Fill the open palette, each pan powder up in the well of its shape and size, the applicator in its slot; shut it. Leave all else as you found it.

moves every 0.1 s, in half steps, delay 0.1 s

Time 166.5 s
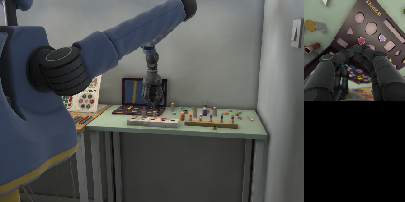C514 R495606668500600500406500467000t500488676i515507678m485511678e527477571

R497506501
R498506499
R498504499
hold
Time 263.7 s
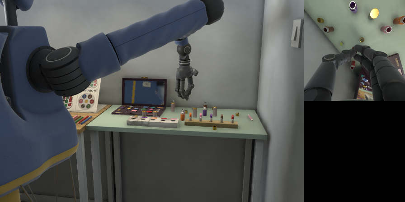C514 R537592657506599513427513433000t500493676i515508678m485508678e547481541

R397498520503490499500e483494532
R399496521505490499500e483494532
R402496523505490499500e481496535
R402498523503490499500e477498542
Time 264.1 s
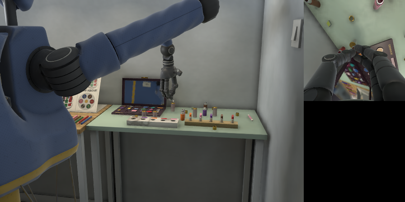C514 R515592662507598517433517428000t500493676i515508678m485508678e542478548

R403498525504490498500e475500546
R404498528504490498500e474498547
R403498530504490498500e469498551
R405508529504490498500e467504555
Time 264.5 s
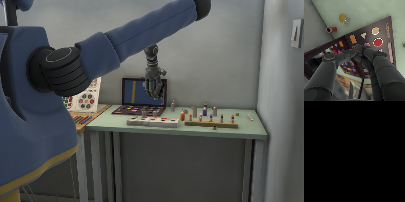C514 R494592667507598520439520424000t500493676i515508678m485508678e535476559

R412522529504492498500e471512552
R427536524503492499500e477524549
R446546516503494499500e485530540
R467538508
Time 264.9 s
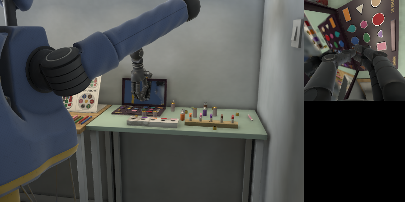C514 R477598673507597522444523420000t500493676i515508678m485508678e529479570

R486524503
R495508501
hold
hold
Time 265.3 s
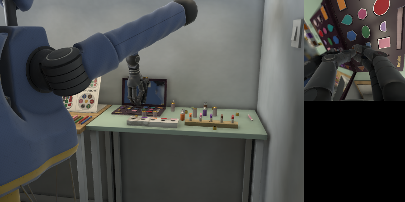C514 R474603674507597523444523420000t500493676i515508678m485508678e528481572

hold
R497506498500498500500
R496512500500496500500
R496510500
R497506498
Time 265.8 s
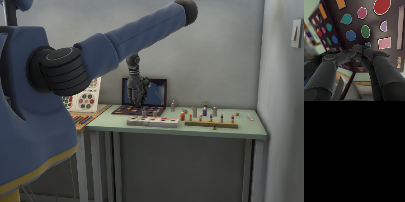C514 R473605674507597523446523419000t500493676i515508678m485508678e529483572

R497504498
R498504499
hold
hold
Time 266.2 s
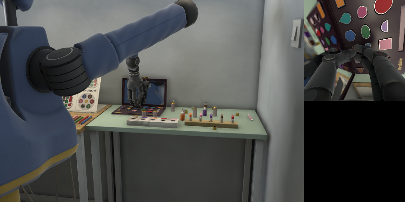C514 R473607674507597523446523419000t500493676i515508678m485508678e529483573

hold
hold
Rt500501499i500499499m500500499
Rt500494500i500505500m500505500
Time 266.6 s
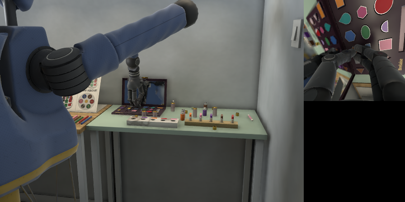C514 R473607674507597523446523419000t500493676i515508678m485508678e529483573

Rt500490500i500508500m500509500
Rt500490501
hold
Rt500497500i500503500
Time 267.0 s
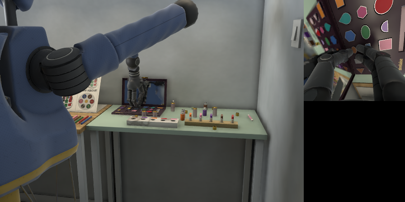C514 R473607674507597523446523419010t500483677i515515678m485516678e529483573

hold
Ri500501500
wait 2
R497482498498500499500
R495462492496500500500
R490440473492500502500e495464485
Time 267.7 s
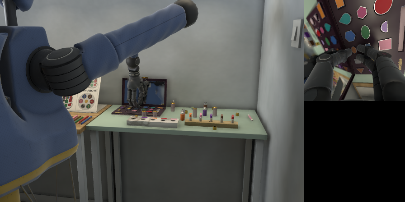C514 R473604674507597522446522419012t500482676i515517678m485517678e528481572

R488428451484500504500e495456478
R484436434477500507500e495464481
R482462429472500509500e497480489
R486484442477500507500e498492496
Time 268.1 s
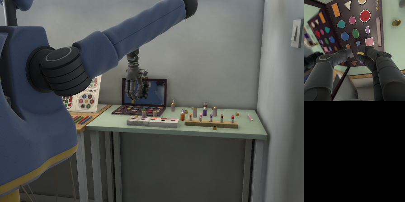C514 R471592662503599510445510417012t500482676i515517678m485517678e528473567

R490494462484500504500
R495498481
hold
R497498498
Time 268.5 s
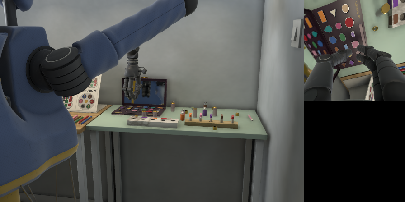C514 R470591655501600500445501416012t500482676i515517678m485517678e527472567

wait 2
Rt500489504i500511504m500511504
Rt500469507i500530506m500534507
Rt500447505i500555504m500549505
Rt500438497i500553500m500555500
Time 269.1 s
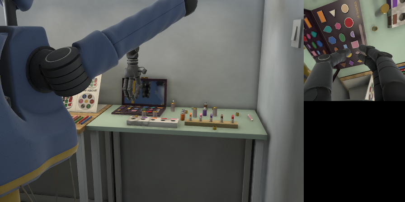C514 R469591655501600500445500416048t500464682i515534683m485535684e527472567

Rt500454494i500547494m500545494
Rm500529494
Rt500491496m500514495
Rt500497498
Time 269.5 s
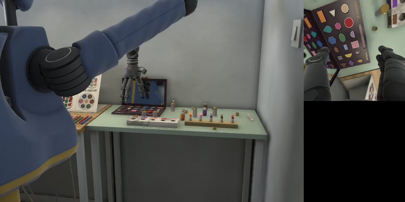C514 R469591655501600500445500416152t500410678i515587679m485588680e527472567

Rt500503499i500498499m500497499
R503498499500502500500t500512500i500489500m500489500
R509498496500506500500t500512500m500489500
R517496491500510500500t500511499i500489499m500490499
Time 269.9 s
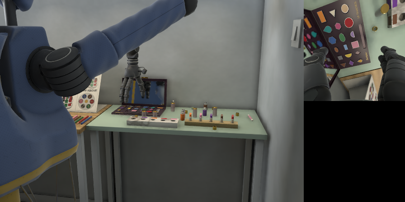C514 R470591655500600500444500417144t500416677i515582679m485582679e528472566

R525496489500514500500t500507499i500490499m500490499
R535498488500520500500t500506500i500490500m500489500
R544498485500524500500t500506500i500488500m500488500e523508474
R555498482500528500500t500506500i500488500m500488500e513482466
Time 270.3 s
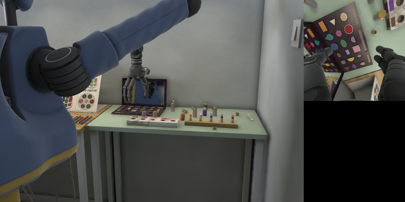C514 R477591652500600500434500425121t500426677i515570678m485570678e532474561

R562496479501532498500t500507500i500489500m500488500e511478462
R565496478499534497500t500508500i500488500m500488500e523500462
R567496478499536497500t500508500i500488500m500488500e530512462
R566498479500534500500t500509500i500488499m500488498e530514462
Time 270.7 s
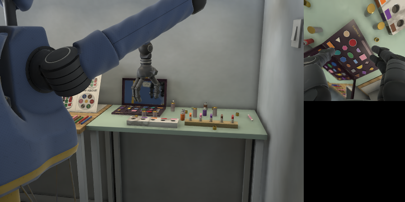C514 R492591648501600500417501443099t500434677i515556678m485556678e537471552

R565498478500534500500t500509500i500488493m500488493e527514463
R566498476499536497500t500509500i500488488m500488488
R567496478499534497500t500509500i500487483m500487484
R565496478501534498500t500510498i500489488m500489488
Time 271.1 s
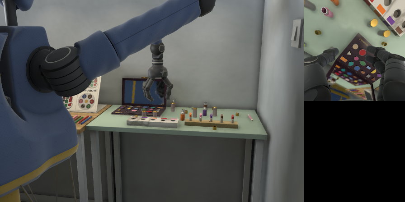C514 R507591643501600500405501468072t500445677i515540670m485539669e543474543

R566498479501536498500t500512491i500490493m500490493
R566498479501534498500t500512487i500490498m500491498e520512467
R566496479501534498500t500512485i500489500m500489500e517510468
R567496478499536497500t500511489i500495500m500495500e516512470
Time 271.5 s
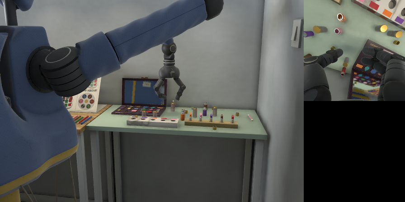C514 R522591639501600500400501494045t500460667i515527660m485527660e548477535

R567498478499536497500t500509494i500495500m500495500e517516473
R565496478501534498500t500507498e518516471
R567496478501534498500t500505500e517518473
R565498478501534498500t500505500e514518476
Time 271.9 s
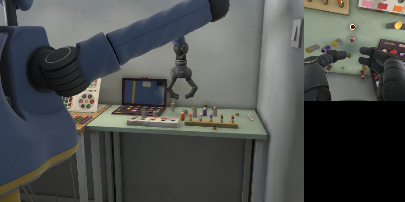C514 R538591634502600500402502521028t500471658i515521660m485521660e551479528

R565498478501534498500t500502500e513518478
R565496478501534498500t500504499i500498499m500498499e511512478
R567496478501536498500t500501500i500499500m500499500e510510480
R566496479501534498500t500503499i500498499m500497499e501494487
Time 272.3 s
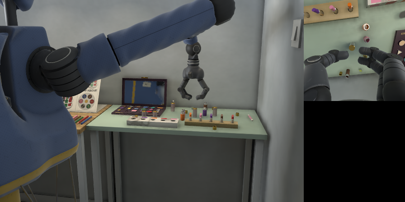C514 R553591630502600500411502546023t500475658i515520660m485520660e554482522

R567496478499534497500t500503500i500501500m500501500e498490487
R565494478499534497500i500499500m500499500e503502488
R565496478501536498500t500502501i500501501m500502501e508514486
R567498478501536498500e510518487
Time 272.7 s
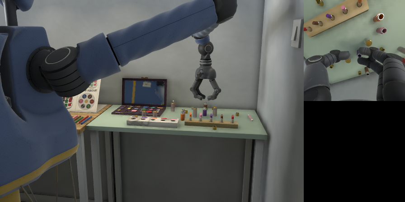C514 R568591625503600499426502568019t500478658i515519660m485519660e554481518

R567496478501534498500e510518492
R566496479502534497500i500501500e509516494
R566496479502534497500
R566496476501534498500
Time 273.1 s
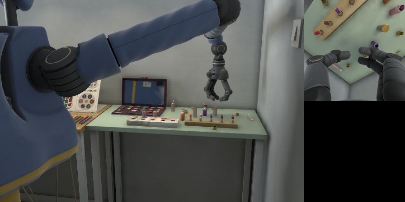C514 R584591621503600500447502585019t500478659i515520660m485521660e556484515

R565496478501534498500
R566496479501536498500
R567496478501536498500e503514507
R567502478502534497500e503512511
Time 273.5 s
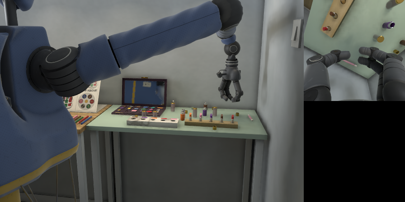C514 R599591616503600500472501596020t500478659i515520660m485521660e557487515

R565506478500534496500e504520512
R559516480499532497500e506530518
R553524483501528498500e507532516
R544532485501522498500e506532513
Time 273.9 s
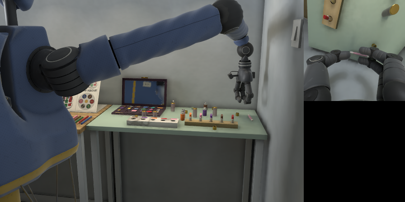C514 R614594612504600499497501600020t500478659i515520660m485521660e558491517

R535532488502518497500
R522530490501514498500
R513522494501508498500
R507516497501504498500
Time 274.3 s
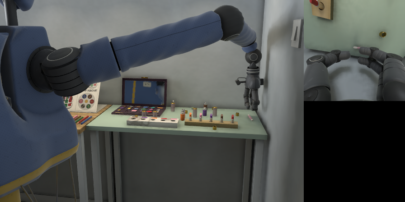C514 R621602610504600499510500600020t500478659i515520660m485521660e560496518

R501508498
hold
hold
hold
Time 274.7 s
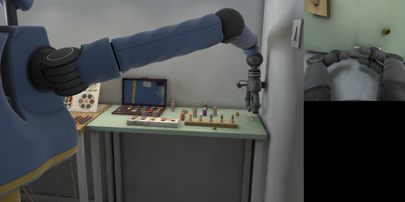C514 R622604609505600500511500599020t500478659i515520660m485521660e560497518

hold
R496514500
R493532500
R496542500
R497538501
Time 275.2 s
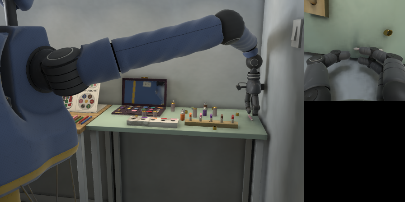C514 R621609609505600499511500599020t500478659i515520660m485521660e561500518

R497526501
R496514500
R496504500e499504513
Re497500512
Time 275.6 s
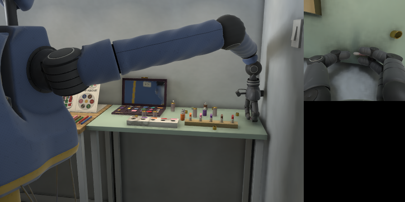C514 R621615610505600500511500599020t500478659i515520660m485521660e561502518

hold
R499498497498500499500
hold
R496496500
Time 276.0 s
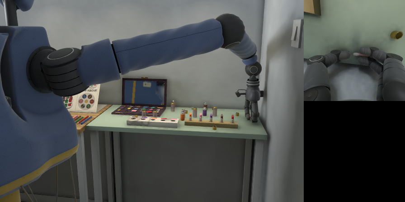C514 R621615610505600499510500599020t500478659i515520660m485521660e561501519

R494496499
R492496498
R487496494
R481496493
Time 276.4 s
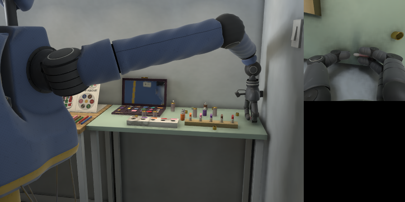C514 R620615609505600499511501599020t500478659i515520660m485521660e561501518

R476496493
R471496494
R467496492
R468496490
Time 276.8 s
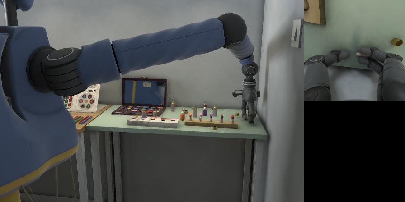C514 R615615608505600499511500599020t500478659i515520660m485521660e562501513

R470496491
R469498493
R474498493
R479498492
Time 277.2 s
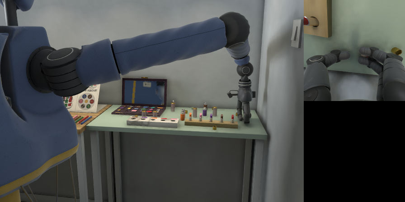C514 R609615606506600499511500599020t500478659i515520660m485521660e562501508

R484498495
R490498497
R494494499
R496490500
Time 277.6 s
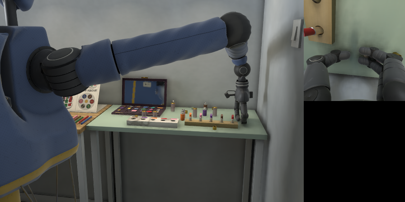C514 R607615605506600499511500599020t500478659i515520660m485521660e563501507

R496482500
R497474498
R498468499
R497466501
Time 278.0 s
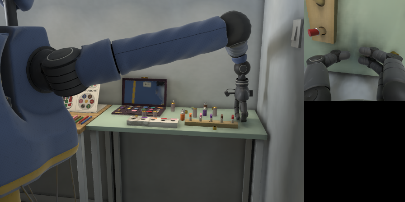C514 R607611605505600499511500599020t500478659i515520660m485521660e562499506

R497478501
hold
hold
R498496499
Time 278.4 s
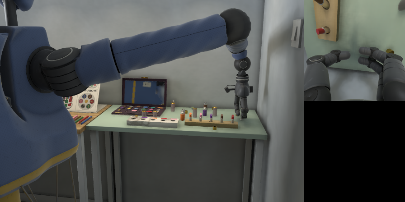C514 R607608605505600499511500599020t500478659i515520660m485521660e562498506

hold
hold
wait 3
R497484501500496500500t500501500m500499500e498494508
R498476503500492500500t500503499i500498499m500497499e496488511
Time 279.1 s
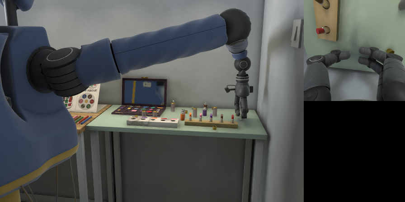C514 R607608605505600499510501599020t500478659i515520660m485521660e562497507

R500472507500480500500t500501500i500499500m500499500
R503478511499464502500t500503499i500497499m500497499
R506486518498448503500t500502500i500497500m500497500
R507494523498436503500t500501499i500499499m500498499
